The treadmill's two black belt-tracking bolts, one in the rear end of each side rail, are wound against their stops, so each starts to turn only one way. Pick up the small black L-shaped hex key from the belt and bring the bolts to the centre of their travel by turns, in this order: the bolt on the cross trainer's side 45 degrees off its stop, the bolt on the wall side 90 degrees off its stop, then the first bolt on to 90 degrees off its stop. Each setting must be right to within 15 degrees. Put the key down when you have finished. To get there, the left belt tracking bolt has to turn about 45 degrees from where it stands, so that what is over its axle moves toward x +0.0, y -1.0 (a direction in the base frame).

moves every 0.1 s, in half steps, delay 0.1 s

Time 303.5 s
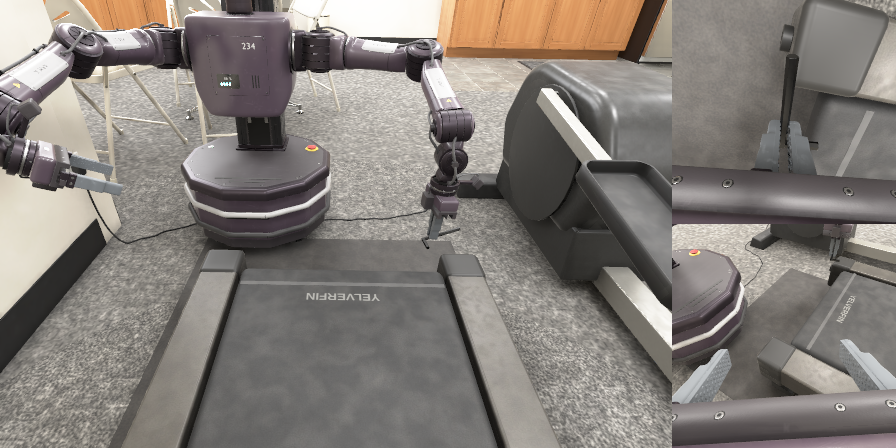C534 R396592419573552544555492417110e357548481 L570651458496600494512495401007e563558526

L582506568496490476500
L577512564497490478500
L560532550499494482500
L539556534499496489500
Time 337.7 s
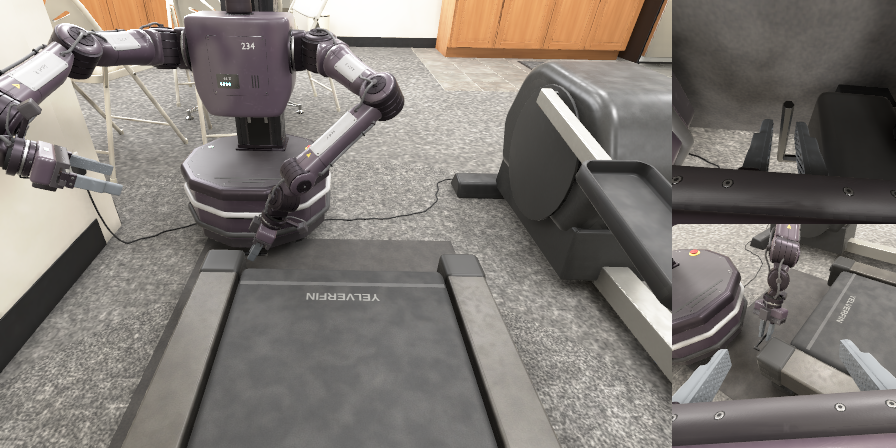C534 R396592419573552544555492417110e357548481 L444679469452588500499499400021e532572489

L498504499501500498500
L498508499501500493500
L501510498500500487500
L504508498501500480500
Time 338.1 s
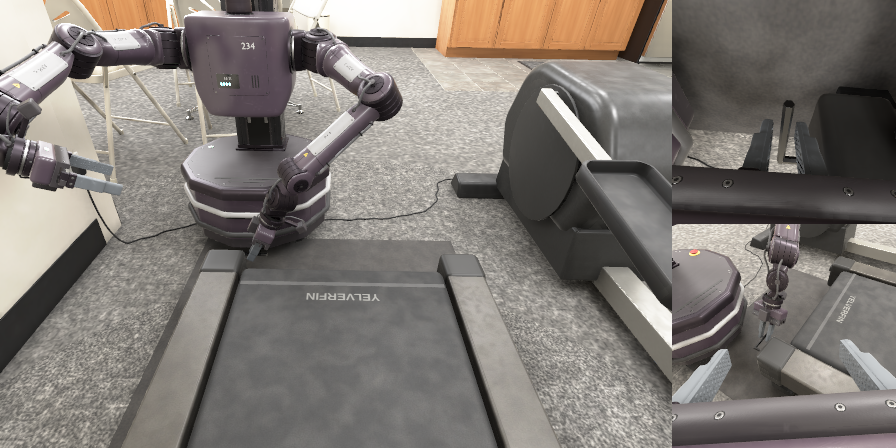C534 R396592419573552544555492417110e357548481 L444680469455589500499500400021e531572488

L502504497500500477500
L501502498501500480500e474478482
L502500501501500486500
L500500500499500492500
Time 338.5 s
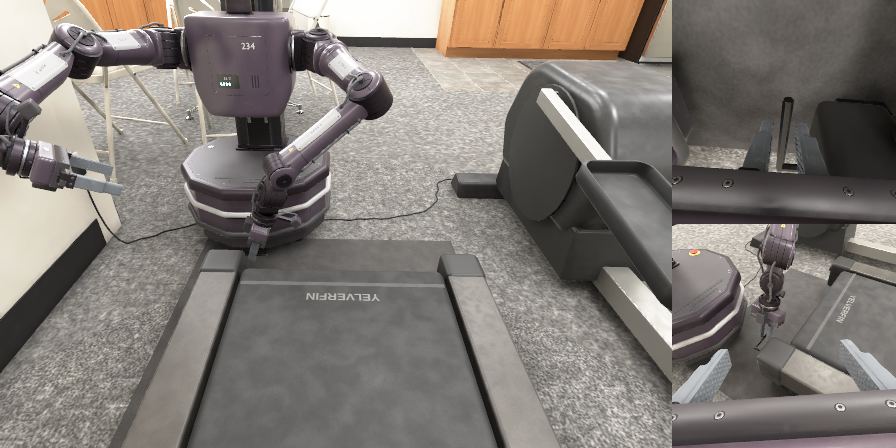C534 R396592419573552544555492417110e357548481 L445680469469595501499500400021e524570484

hold
hold
L501504498502500501478
hold
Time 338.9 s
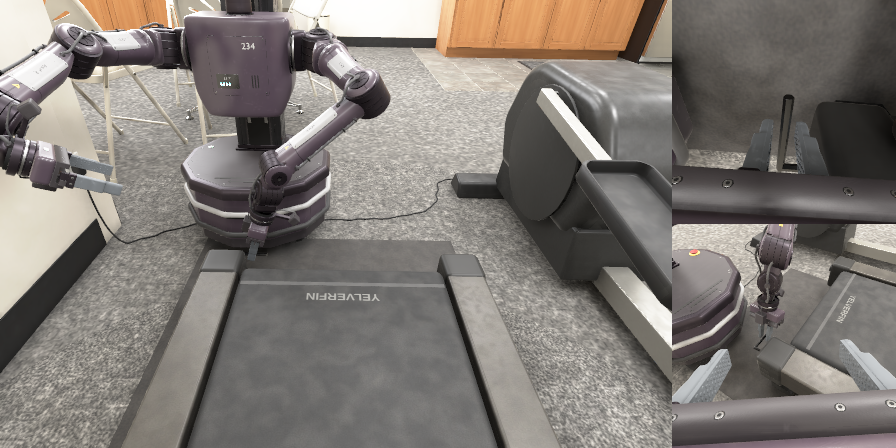C534 R396592419573552544555492417110e357548481 L445679469471596500499500400021e522569483

hold
hold
hold
hold
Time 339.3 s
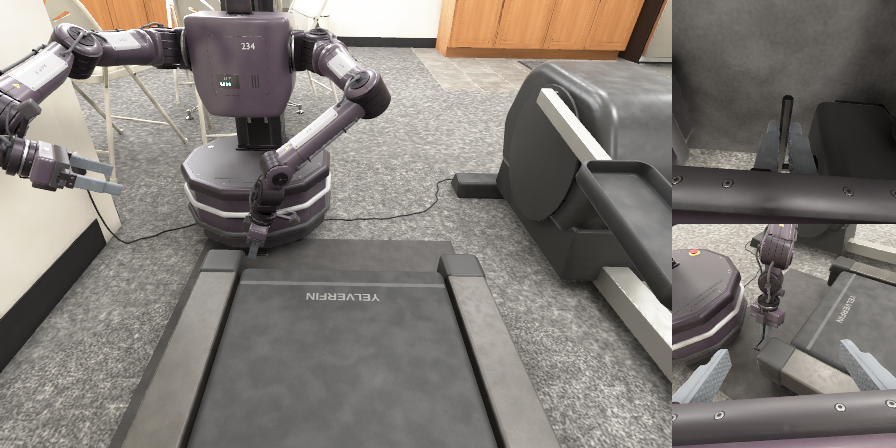C534 R396592419573552544555492417110e357548481 L445679469471596501499500400008e523569483

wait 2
L500504500501504498500
L500502500503508500500
L499502502
L499502504502506501500
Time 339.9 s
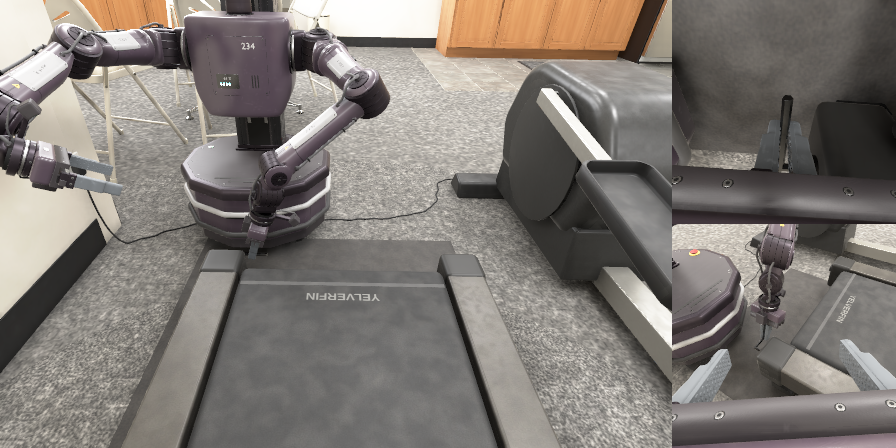C534 R396592419573552544555492417110e357548481 L445679469471596502497501400007e522569482

L499504507
L500506510
L497504513502504501500
L499502514
L498504512502500501500
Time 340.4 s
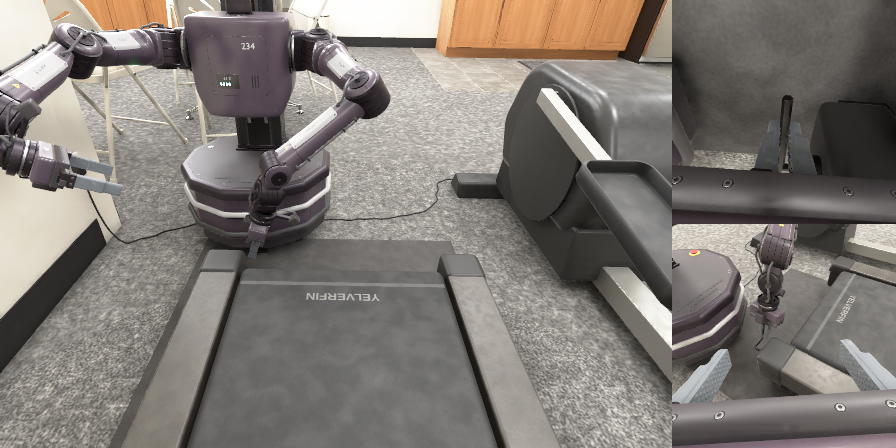C534 R396592419573552544555492417110e357548481 L445679471471596502496501400007e522569482

L499504504499496502500
hold
L500504500
hold
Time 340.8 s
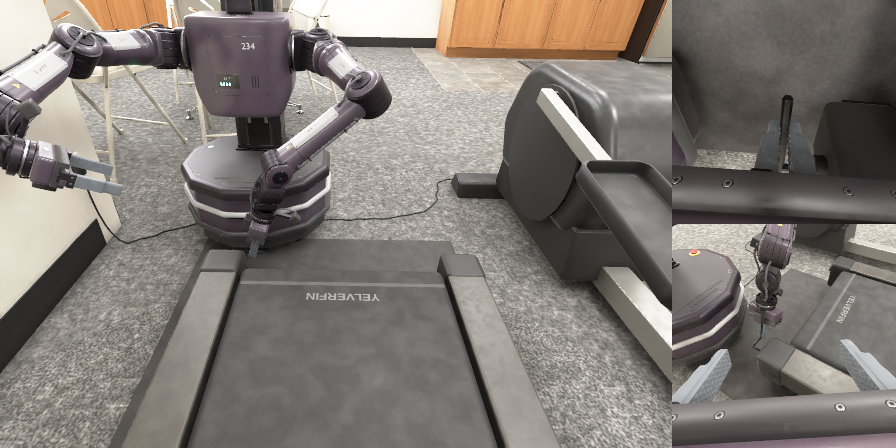C534 R396592419573552544555492417110e357548481 L445679472470596501497501400007e523570483

hold
L499502507500498500500
L501498511498496499500
L512482507
L524464502e534464512
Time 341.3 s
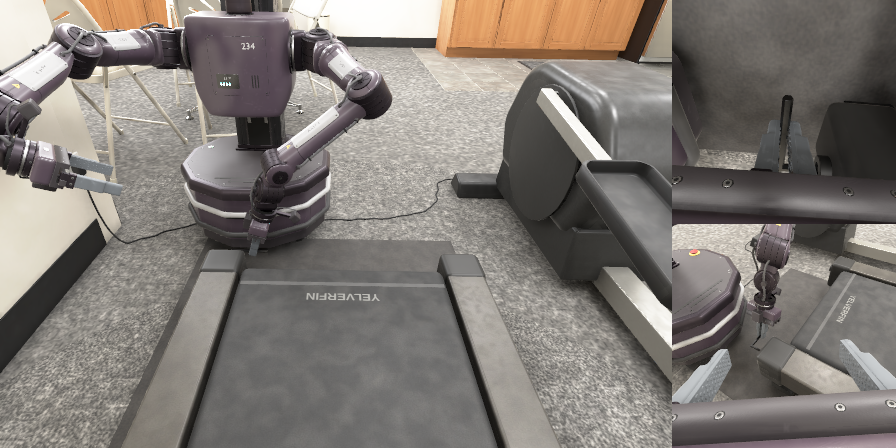C534 R396592419573552544555492417110e357548481 L445679473471596500499500400007e524570483

L542450495e548452520
L561442495498500499500e563444533
L579452491497502498500e574450546
L592466487495504496500e581470562
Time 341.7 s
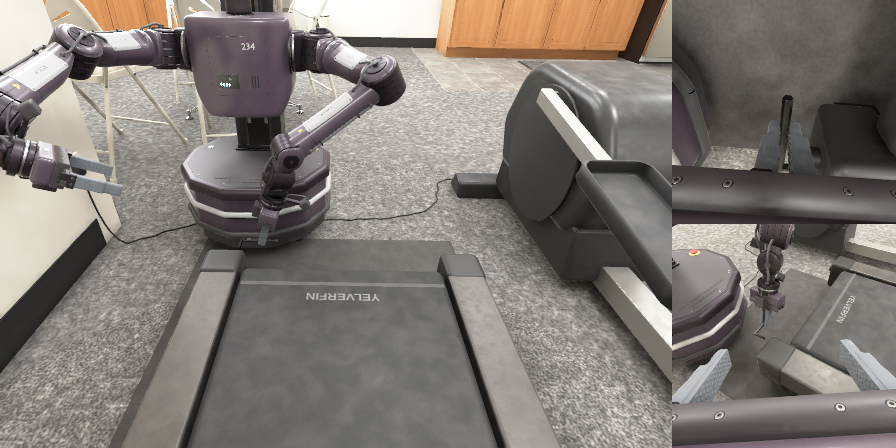C534 R396592419573552544555492417110e357548481 L454668473471596499499499400007e534561488

L599476484494504495500e581484572
L603478483492504494500
L601478483492504494500
L601476483491504495500e563496588
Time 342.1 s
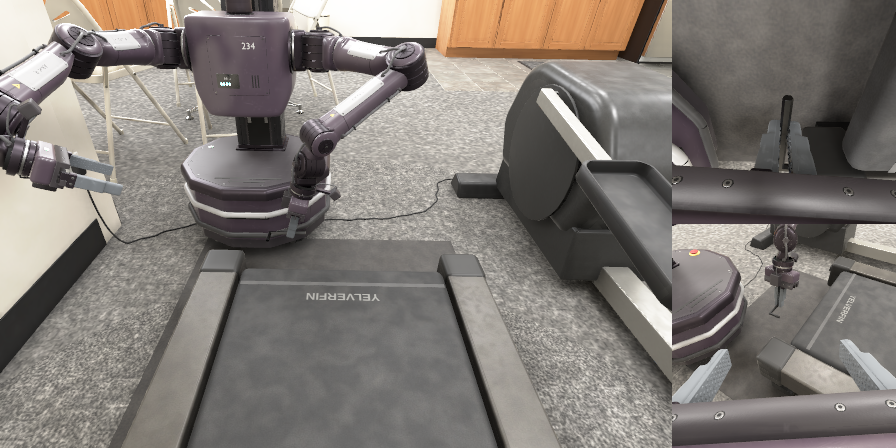C534 R396592419573552544555492417110e357548481 L476661470475597495496494400007e550556502

L602476484491504495500
L604478485492504494500
L602476484492504494500
L602476481494504495500
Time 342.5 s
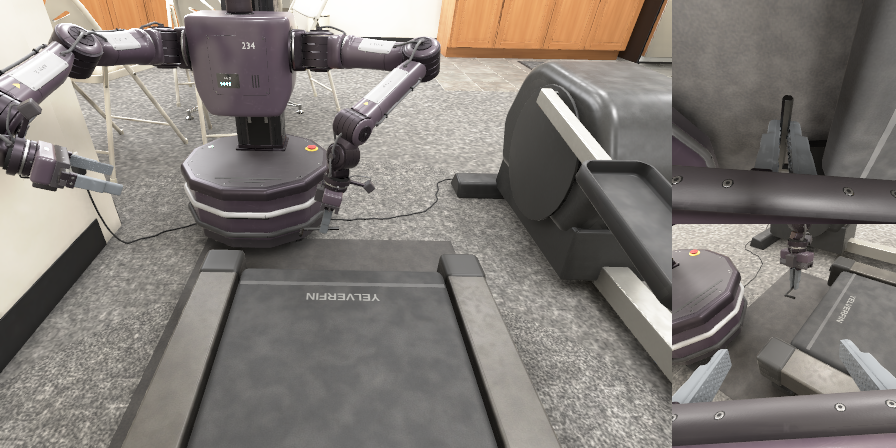C534 R396592419573552544555492417110e357548481 L499655467478597489492487401007e561556520

L602480484495504493500
L601486489495504493500
L602500494499504494500
L604510498505504494500
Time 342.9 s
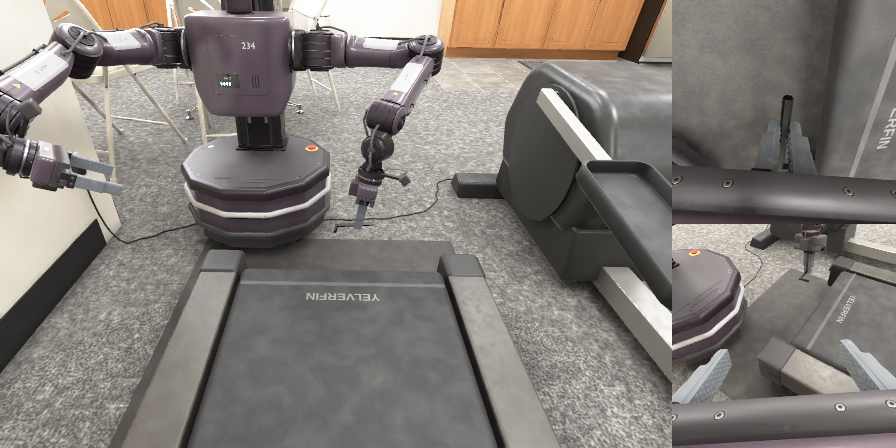C534 R396592419573552544555492417110e357548481 L522650464481597485488483402007e566556534

L604518504508504493500
L605524507509504495500
L605526507509504495500
L603524505509504492500
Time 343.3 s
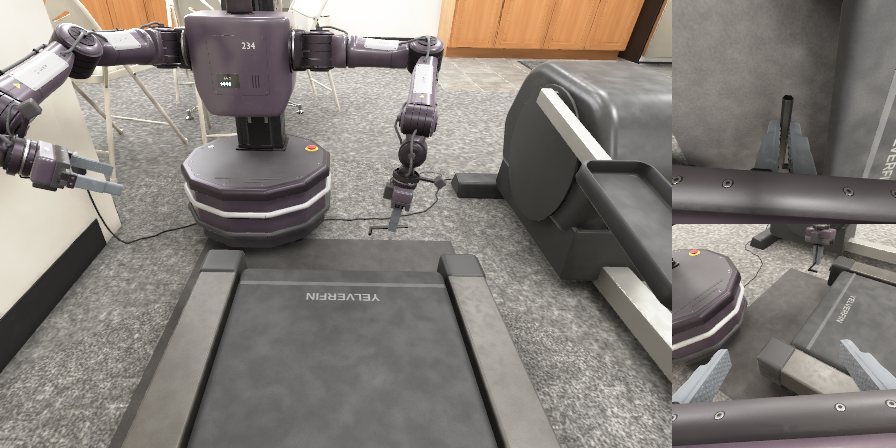C534 R396592419573552544555492417110e357548481 L546653465485598491484488402007e566557537

L605524507509504492500
L605524507509504495500
L603524508509502495500
L605524507509504492500
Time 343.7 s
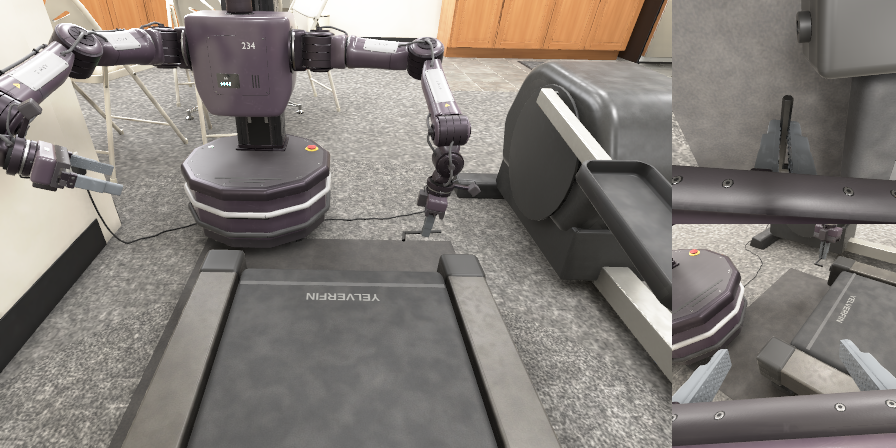C534 R396592419573552544555492417110e357548481 L569658467489599498481496402007e565558532

L606526505509504492500
L600530506509502495500
L586546504507502495500
L569560504
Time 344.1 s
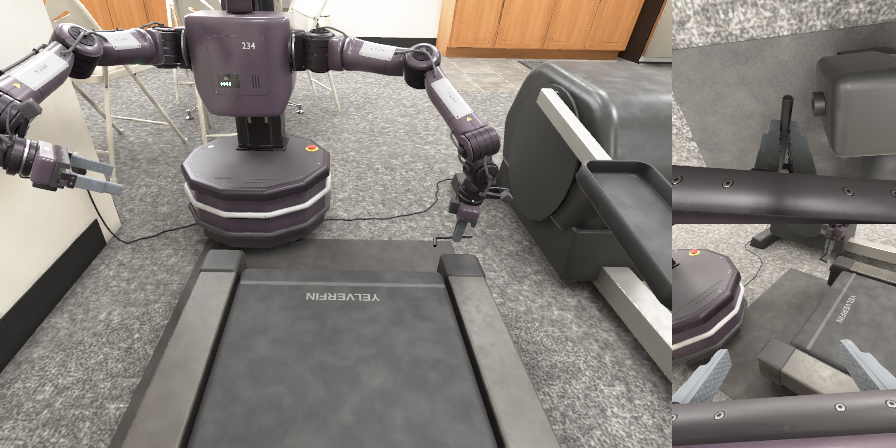C534 R396592419573552544555492417110e357548481 L589662469492600505478503402007e560562519

L553558501
L538548497e473544476
L523528490e483526489
L511510486e494508495
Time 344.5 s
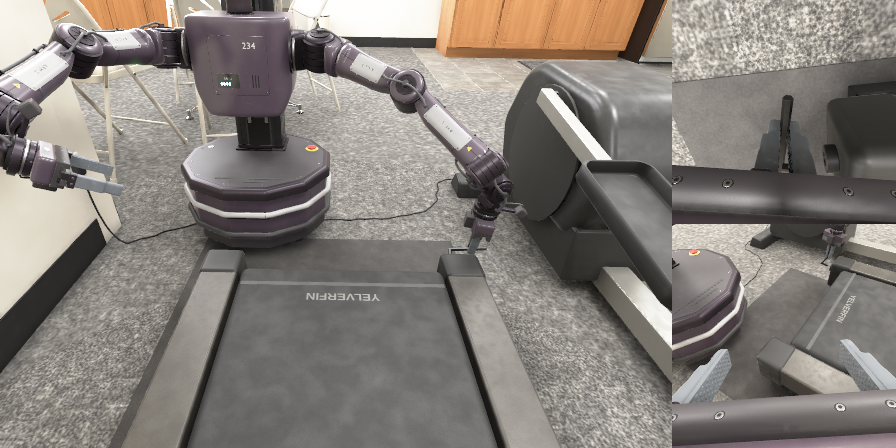C534 R396592419573552544555492417110e357548481 L603675470494600507477505403007e551575507

L506504487e502496501
Le506492505
L504502495
hold
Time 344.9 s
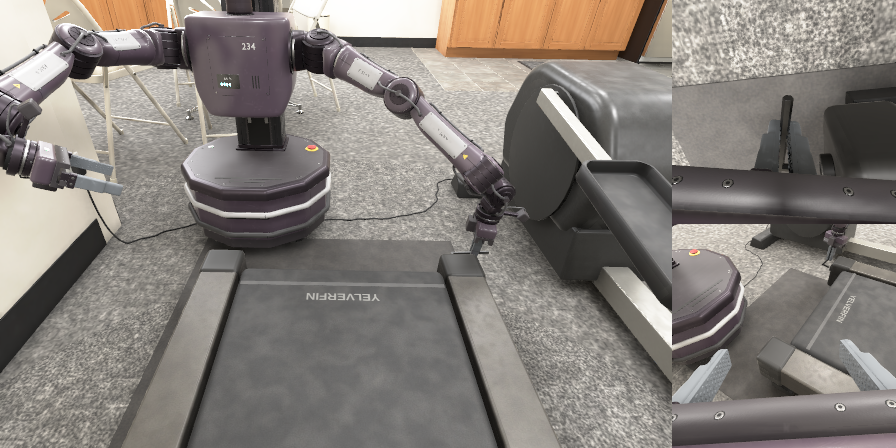C534 R396592419573552544555492417110e357548481 L604676468494600507478505403007e549578505

hold
L506504487
L505502478500502500500
L503502480
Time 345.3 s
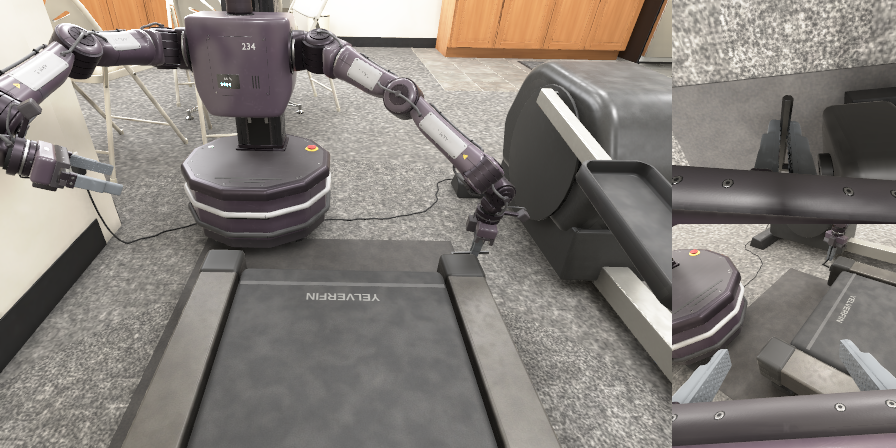C534 R396592419573552544555492417110e357548481 L604676467494600506478505403007e548579505

L505500484
hold
L506504492
L506504492
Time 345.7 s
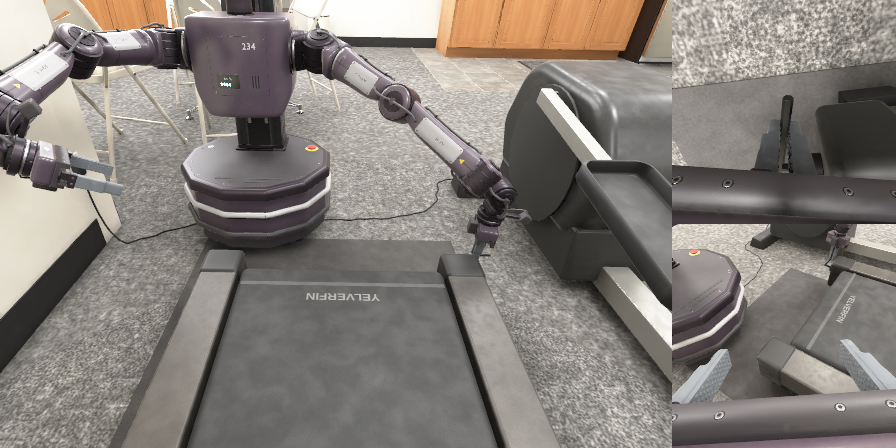C534 R396592419573552544555492417110e357548481 L604676465494600507476505403007e546581503

L509502492
hold
L508500493
hold
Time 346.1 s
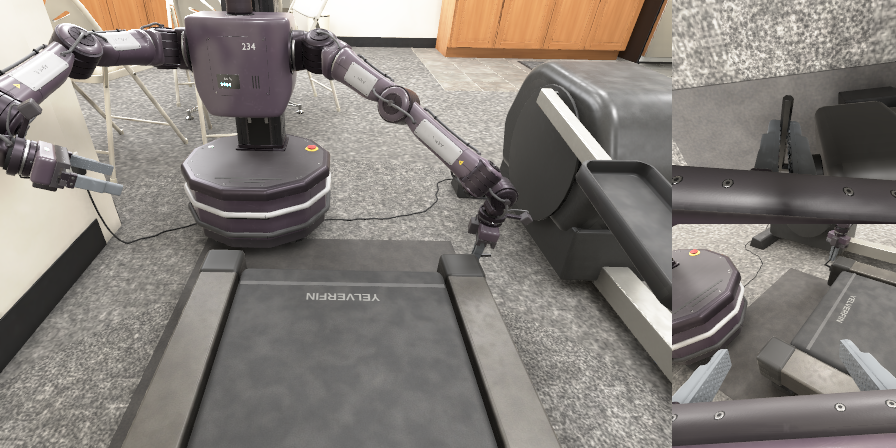C534 R396592419573552544555492417110e357548481 L604676465494600507476506403007e545582503

L508498493
L508500493
L509504495498496499500
L508502496498494499500
L507500498497492498500
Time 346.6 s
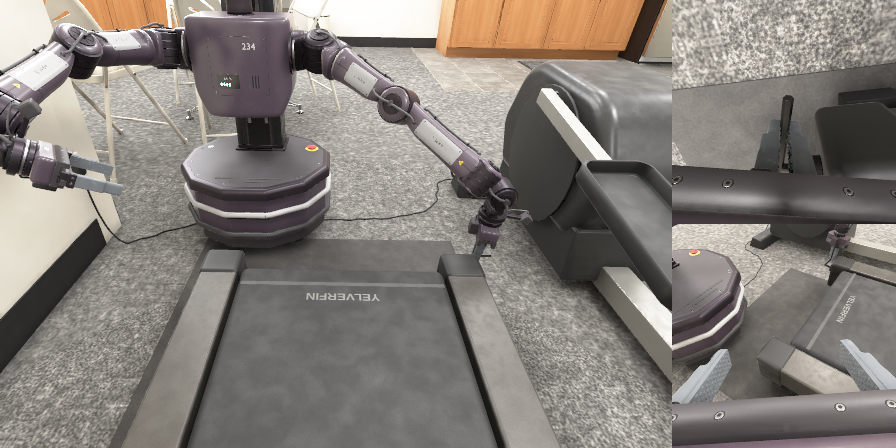C534 R396592419573552544555492417110e357548481 L604676465494600507477505403007e546582503

L508500499495490493500e518476509
L506498499496488492500
L506502499498486503500
L507506498497486513500
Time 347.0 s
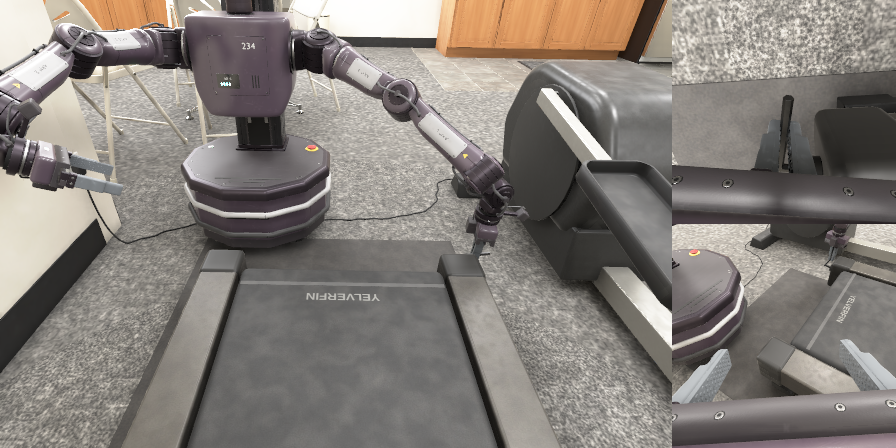C534 R396592419573552544555492417110e357548481 L604676466497600504483504401007e548579505

L507504501498486503500e516486512
L503500502497486490500
L504500501498488493500
L504500495499492504500
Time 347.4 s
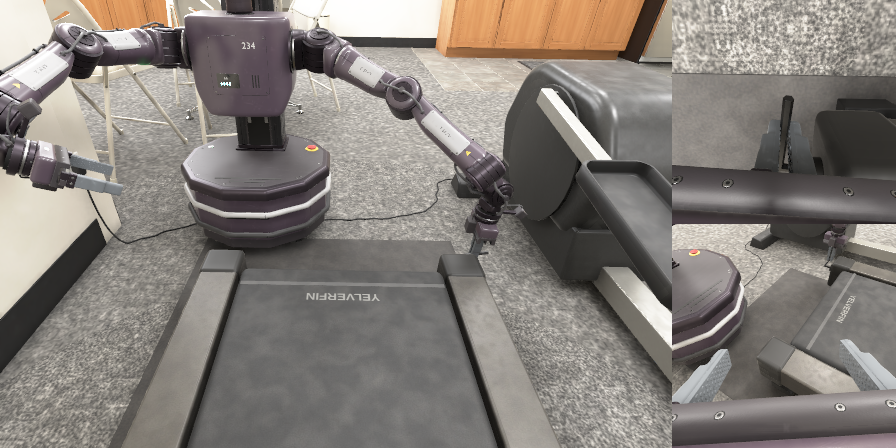C534 R396592419573552544555492417110e357548481 L603676467495600502492502400007e550578507

L502502497498492503500e505502504
L502500497496492499500
L504498495498494499500
hold
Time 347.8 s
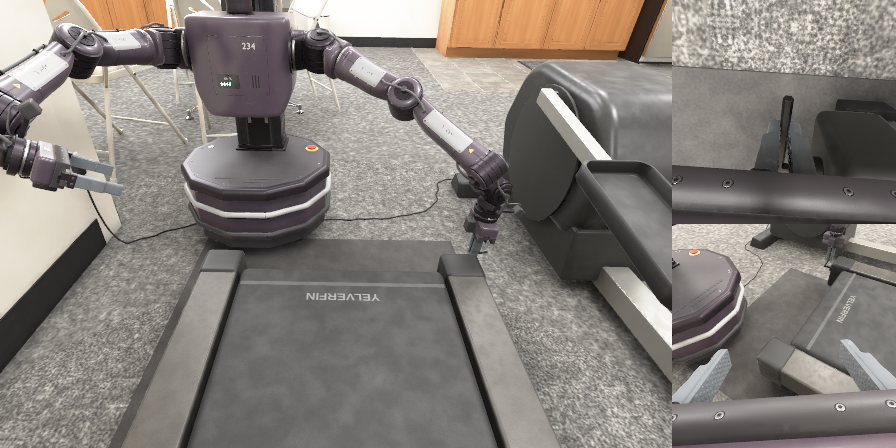C534 R397592419573552544555492417110e357548481 L603676468494600501496500400007e550579507

L505500494
hold
hold
L509504492500506500500
L512504489502512501500
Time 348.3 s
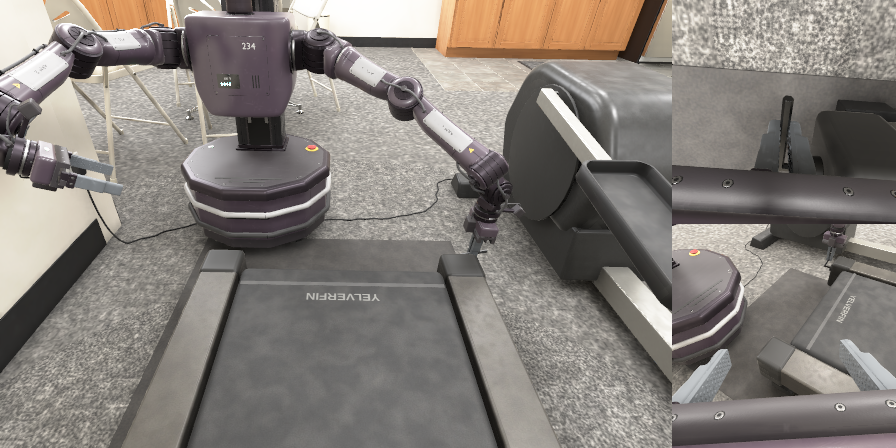C534 R396592419573552544555492417110e357548481 L603676468494600501497501400007e550578507

L513506490499506504500
L511508493499500507500
L509504495500496497500
L506506502500494487500e529466521
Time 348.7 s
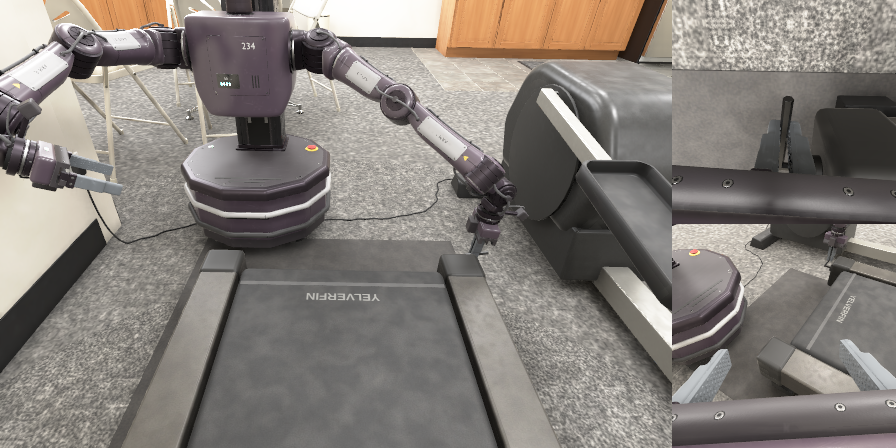C534 R396592419573552544555492417110e357548481 L603676467490599502491501400007e547582505

L503500500498494486500
L505502497500496497500
L505504494500496510500
L505504494498494506500
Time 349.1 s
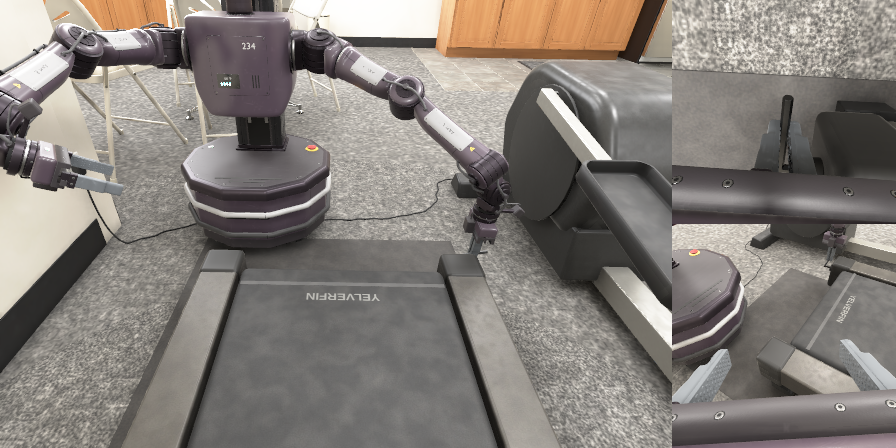C534 R397592419573552544555492417110e357548481 L603677468495600501495501400007e549579507

L504500495497494498500
L504500495
L504500495500496500500
hold
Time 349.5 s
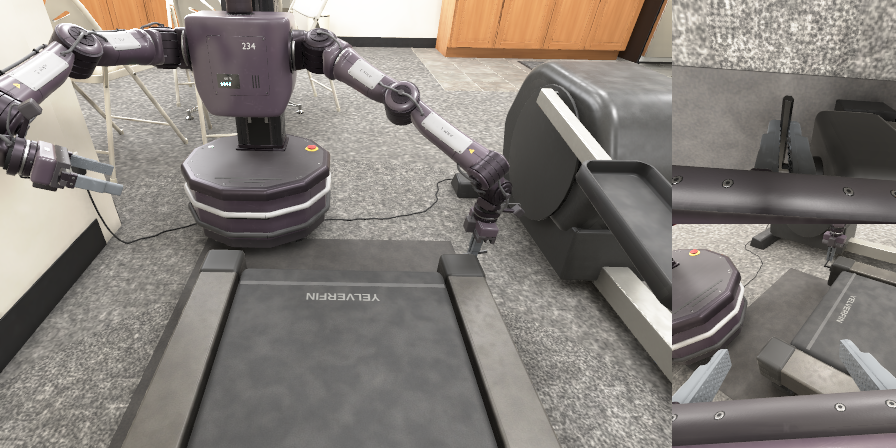C534 R397592419573552544555492417110e357548481 L603676468494600500497500400007e548581506

hold
L505502491497496500500e517486514
L503504490497494500500e521482519
L503504487
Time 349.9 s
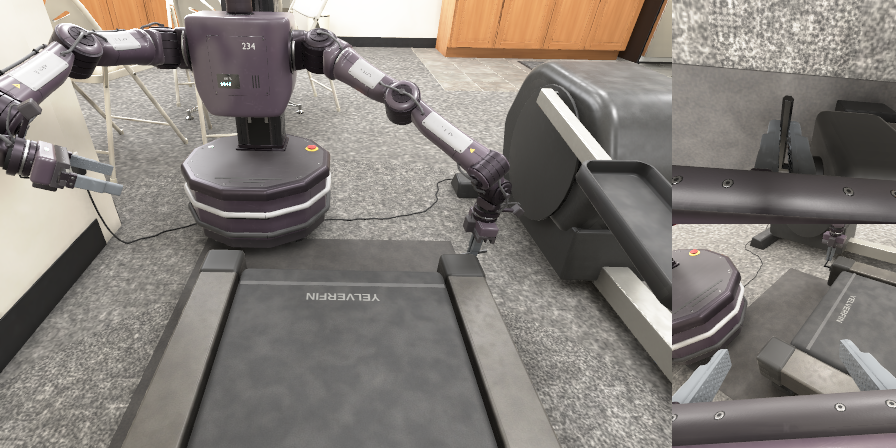C534 R396592419573552544555492417110e357548481 L603676468494600500498500400007e549580507

L504504485
L504502482497496500500
L505502481494494501500e516486512
L505504481494496501500e513488510
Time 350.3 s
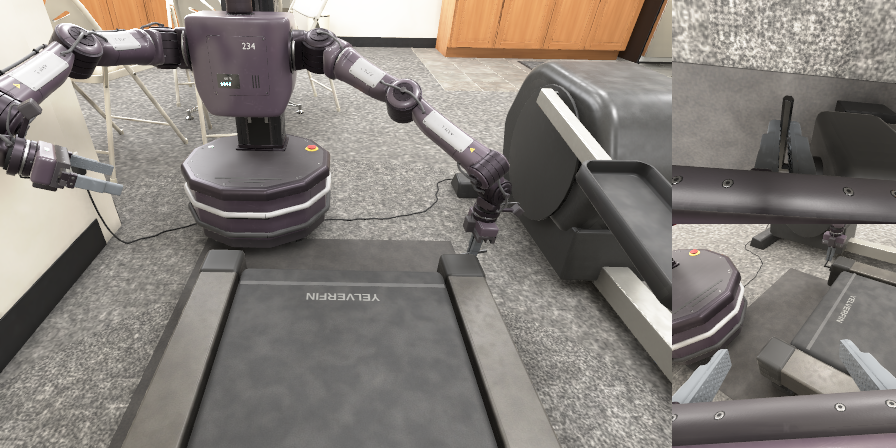C534 R396592419573552544555492417110e357548481 L603676468494600501499501400007e549580507

L505504481497500500500e501496498
L503504480497496500500e503494502
Le511488509
L502504484496496499500e511490509
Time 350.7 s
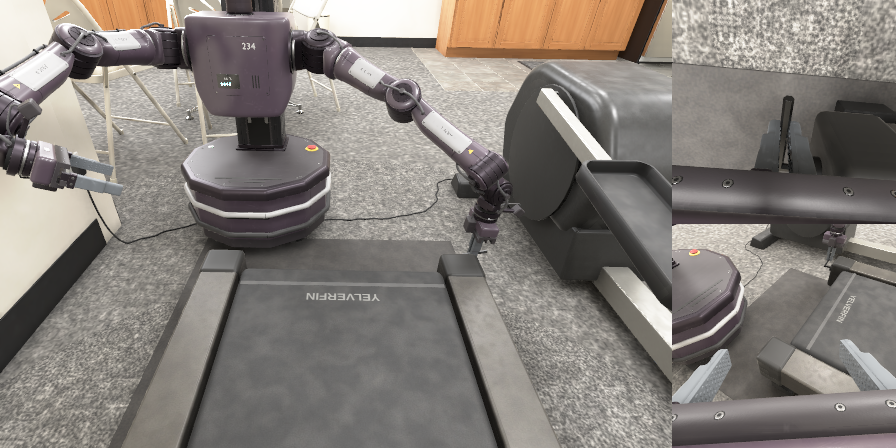C534 R396592419573552544555492417110e357548481 L603676468494600501499501400007e549580507

L503502487497500500500e506494505
hold
L503504487
hold
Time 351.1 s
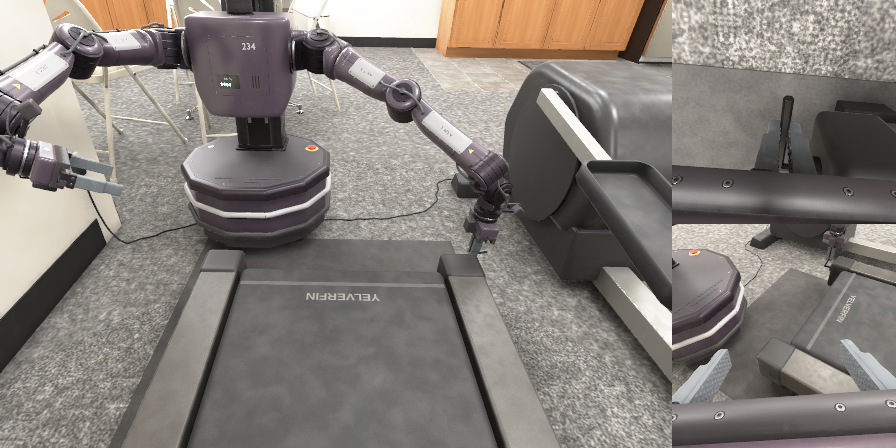C534 R396592419573552544555492417110e357548481 L603676468494600501498501400007e549580506

hold
L503504490496496502500
L502502491496494502500
L503504490497496500500
L504506485
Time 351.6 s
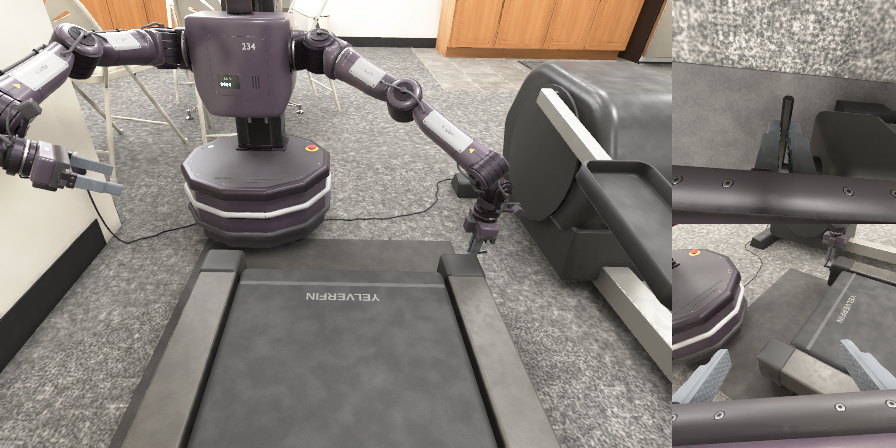C534 R396592419573552544555492417110e357548481 L603676468494600500499500400007e550579507

L504504482497496500500
L503502480494492501500
L503502480494496501500
L503502480497500500500
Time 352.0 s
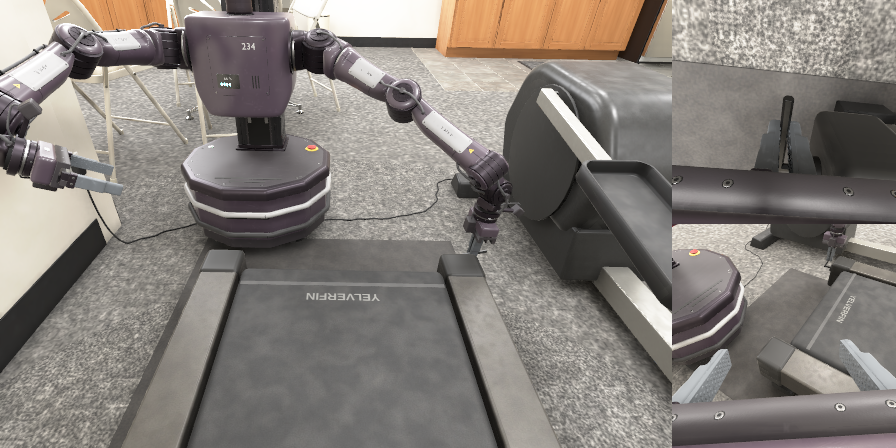C534 R397592419573552544555492417110e357548481 L603676468494600500501500400007e549580507

L503504480496496499500
L505506481493492499500
L504508482494496501500
L505508481497500500500
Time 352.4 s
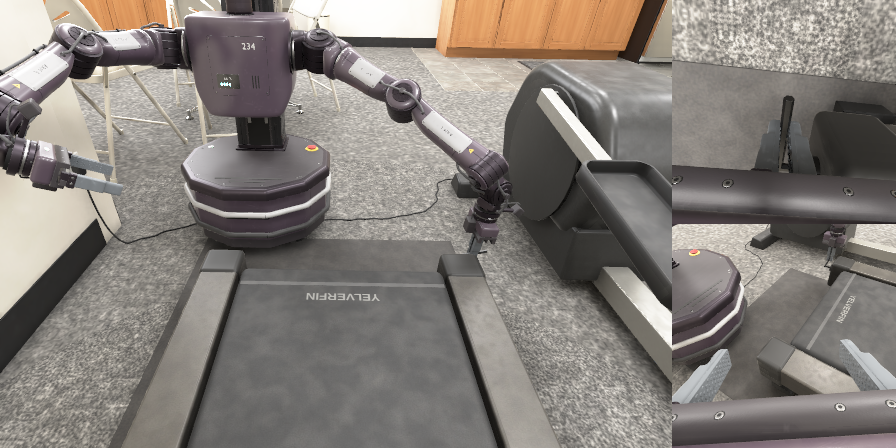C534 R396592419573552544555492417110e357548481 L603676467494600500501500400007e549580507

L505506481497498500500
L504504482496494499500e519480515
L504504485496496499500
L503504490497500500500
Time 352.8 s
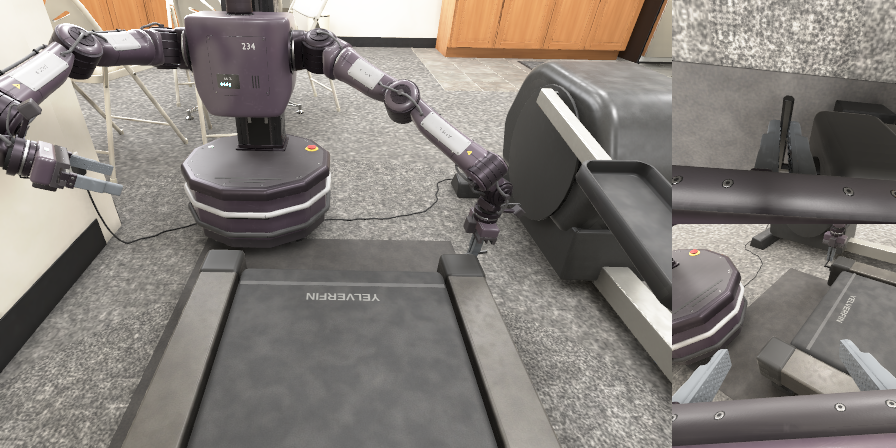C534 R396592419573552544555492417110e357548481 L603676467493600501499501400007e549579507

hold
hold
L502504494
L502504497497498500510
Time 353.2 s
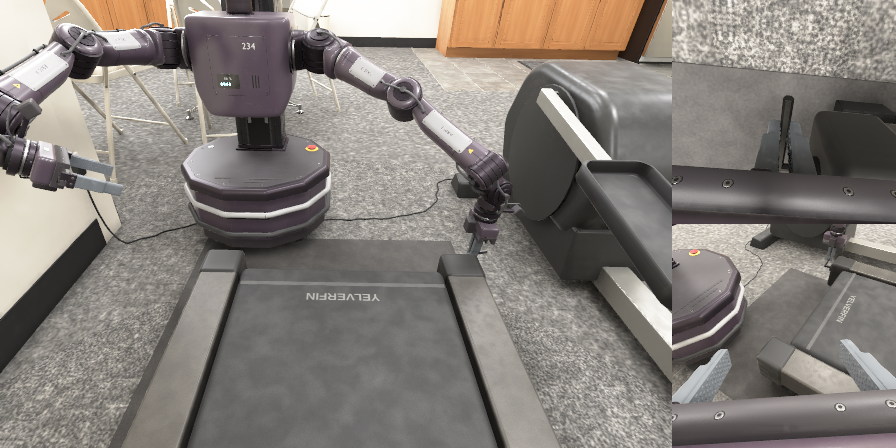C534 R396592419573552544555492417110e357548481 L603676467494600501499501400007e550579507

L502504497499498502506
hold
hold
hold
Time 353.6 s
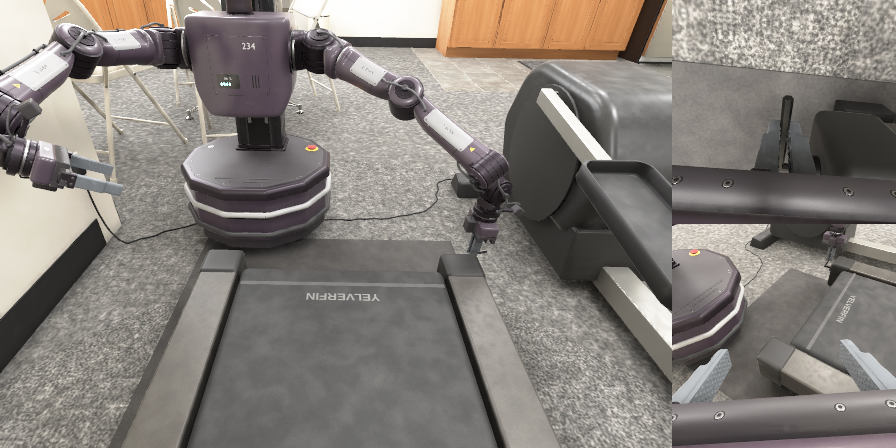C534 R396592419573552544555492417110e357548481 L602676467494600500500500400007e551578508

hold
L505504497500500500487
L505504497
hold
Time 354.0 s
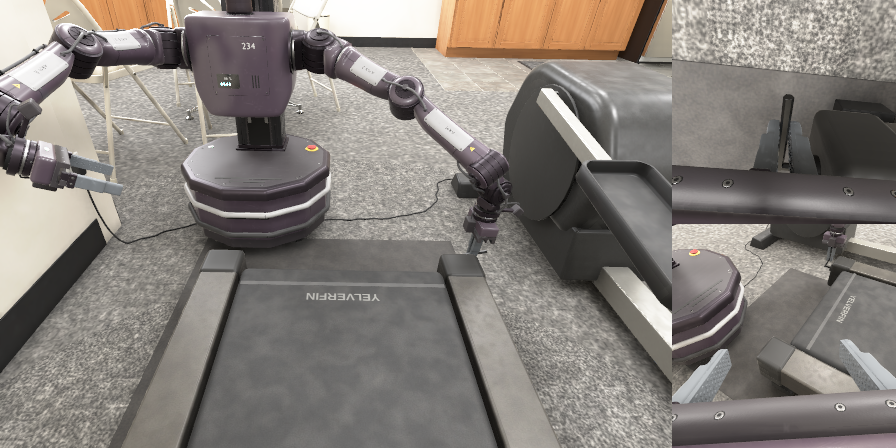C534 R396592419573552544555492417110e357548481 L602676467493600500500500400008e551578508

L505504497
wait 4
L507504498
hold
hold
L507502495500498500500
L506502492498496499500
L507504491498498499500
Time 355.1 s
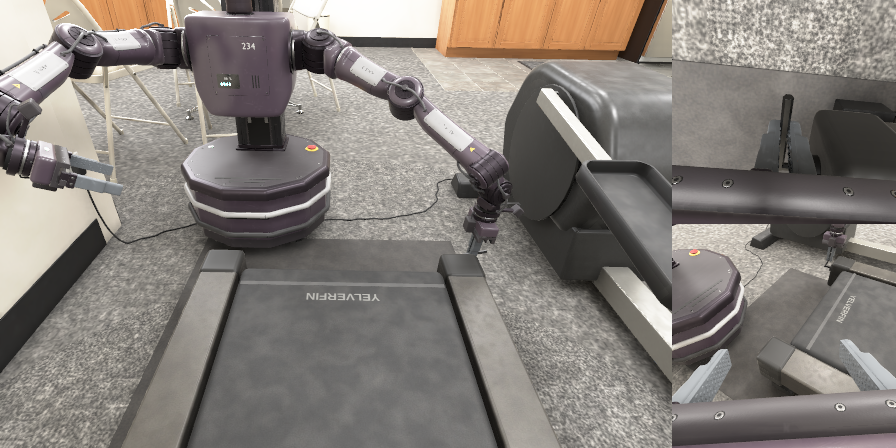C534 R396592419573552544555492417110e357548481 L602676467493600500500500400007e551578508

L507506488
L507504488497494500500
L507502485496492499500
hold
